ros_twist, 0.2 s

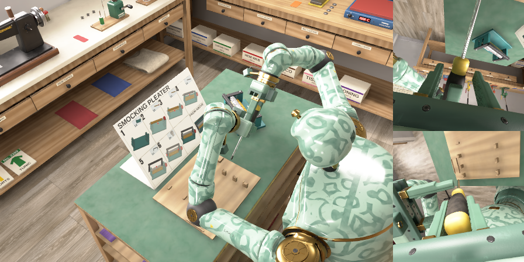R 380 -127 316, 11 63 -77, -14 -76 -64, 29. L 385 -102 305, -13 -72 -69, 98 -17 -1, 50. Base. Camera 107 659 1097, 37 -60 -71, -87 -49 -4

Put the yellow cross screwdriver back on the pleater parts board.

right_twist: {linear: {x: 0.000, y: 0.000, z: 0.000}, angular: {x: 0.00, y: 0.00, z: 0.00}}
right_gripper: {position: 0.000}
left_twist: {linear: {x: -0.004, y: -0.016, z: -0.014}, angular: {x: 0.00, y: -0.02, z: -0.01}}
left_gripper: {position: 0.050}
cmd_vel: {linear: {x: 0.000, y: 0.000}, angular: {z: 0.00}}
